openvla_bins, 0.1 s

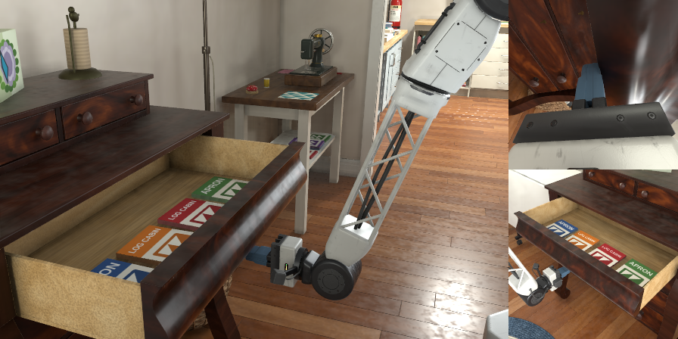R -1 186 1148, -92 -14 36, 1 -94 -34, 0. Camera 547, 0 -94 -34

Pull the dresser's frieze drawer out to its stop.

128 131 129 128 128 128 0
